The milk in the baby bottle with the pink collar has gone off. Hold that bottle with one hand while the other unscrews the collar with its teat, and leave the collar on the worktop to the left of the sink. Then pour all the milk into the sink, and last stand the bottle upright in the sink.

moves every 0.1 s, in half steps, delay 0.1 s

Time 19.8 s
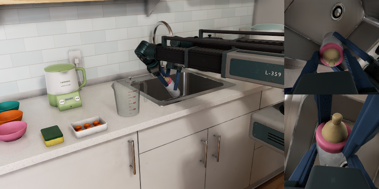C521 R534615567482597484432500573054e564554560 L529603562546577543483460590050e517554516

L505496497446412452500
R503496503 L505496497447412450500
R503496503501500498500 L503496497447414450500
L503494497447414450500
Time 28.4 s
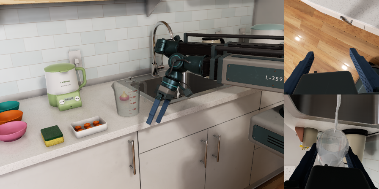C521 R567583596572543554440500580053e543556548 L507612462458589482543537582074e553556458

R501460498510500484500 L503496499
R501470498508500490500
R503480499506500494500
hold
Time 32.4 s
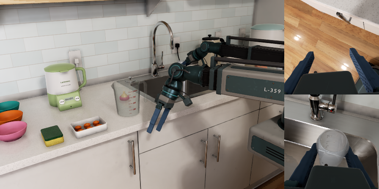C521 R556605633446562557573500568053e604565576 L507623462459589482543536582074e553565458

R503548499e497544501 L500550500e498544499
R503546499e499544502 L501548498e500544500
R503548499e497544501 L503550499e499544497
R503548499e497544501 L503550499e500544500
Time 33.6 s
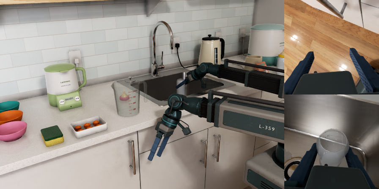C521 R556637633446562557573500568053e604598576 L507654462459590482544536582074e553598458

R501544498e498544499 L501546498e500544500
R501536498e501544496 L501540498e504544501
R501526498e501534496 L502528501e506534502
R503512499e501518498 L502512501e504518501
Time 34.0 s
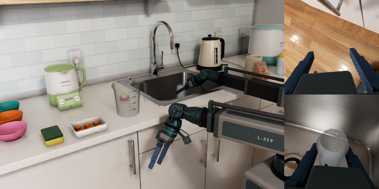C521 R556645633446561558573500568053e604605575 L507662462458589482543537582074e553605458

L501500498
hold
hold
hold
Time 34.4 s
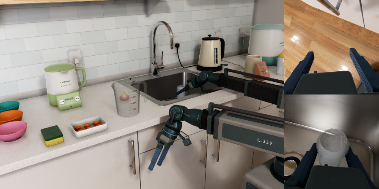C521 R556646633446561558573500568053e604607575 L507663462458589482543537582074e553607458

hold
R500498500
R500500500 L503500499
R501502498 L502504501
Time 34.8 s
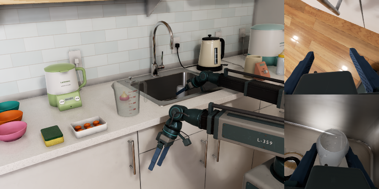C521 R556646633446561558573500568053e604607575 L507663462458589482543537582074e553607458

R503504499 L500506500
R503504499 L501506498
R503506499 L501504498
R500496500e499498502 L500496500e499498502
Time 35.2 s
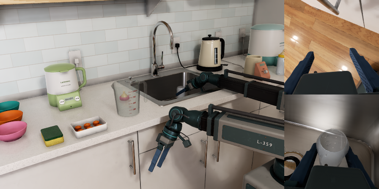C521 R556647633445560558573500568053e604609575 L507665462458589482543537582074e553609458

hold
hold
hold
hold
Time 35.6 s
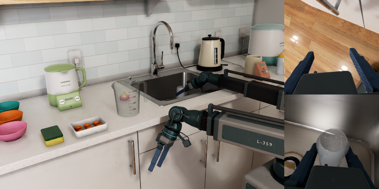C521 R556647633446561558573500568053e604609576 L507665462458589482543537582074e553609458

R503496499500500500526
hold
hold
hold
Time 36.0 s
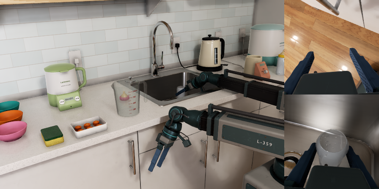C521 R556647633446560558573500568066e604609575 L507665462458589482543537582074e553609458

hold
hold
hold
hold
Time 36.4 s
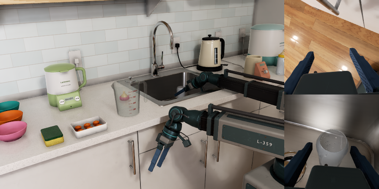C521 R556647633446561558573500568079e604609575 L507665462458589482543537582074e553609458

L503496499
R501488498e500490500 L503488499e500490500
R501474498e500478500 L500474500e500478500
R501460498e500464500 L500460500e499464502
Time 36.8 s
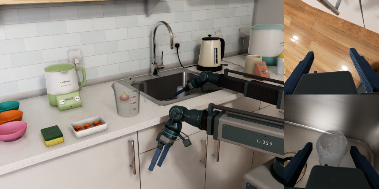C521 R556645633446561558573500568079e604606575 L507662462458589482543537582074e553606458

R503448499e503458499 L503450499e504458501
R503440499e504456495 L503440499e508456503
R503442499e503456497 L501442498e506456502
R501444498e501456498 L501444498e502456501
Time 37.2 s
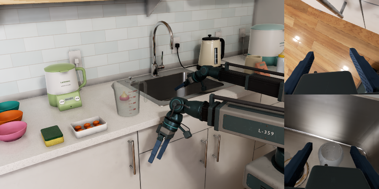C521 R556634633445559559573500568079e605597575 L507652462457588481543538582074e554597458

R500444500e500456500 L501444498e502456501
R501444498e500456500 L503442499e502456501
R503446499e500456500 L502444501e502456501
R503448499e500456500 L500446500e499456502
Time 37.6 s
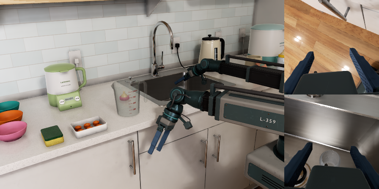C521 R556625633445559559573500568079e605589575 L507643462456588481542539582074e554589458

R502448501e499456502 L501446498e500456500
R501448498e500456500 L501446498e500456500
R501452498e497456501 L503450499e498456499
R501462498e496458505 L503460499e494458498
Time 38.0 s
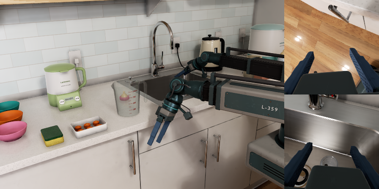C521 R556615633445559559573500568079e605579575 L507633462457588481543538582074e554579458

R503476499e497476503 L501476498e496476499
hold
hold
R500498500
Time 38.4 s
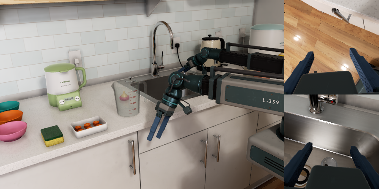C521 R556612633446561558573500568079e604574575 L507630462458589482543537582074e553574458

hold
hold
hold
hold
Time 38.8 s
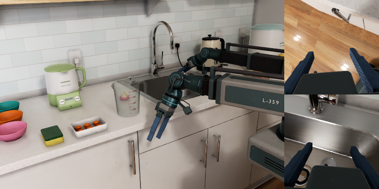C521 R556612633446561558573500568079e604574575 L507630462458589482543537582074e553574458

hold
R503496499
hold
hold
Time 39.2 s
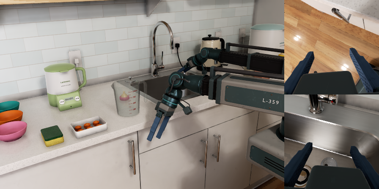C521 R556612633446561558573500568079e604574575 L507630462458589482543537582074e553574458

hold
hold
hold
hold
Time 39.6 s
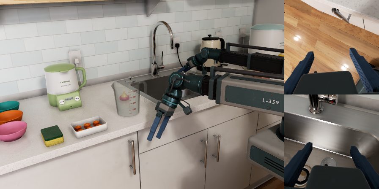C521 R556612633446561558573500568079e604574575 L507630462458589482543537582074e553574458

hold
hold
hold
hold
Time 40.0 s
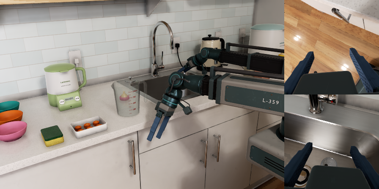C521 R556612633446561558573500568079e604574575 L507630462458589482543537582074e553574458

done
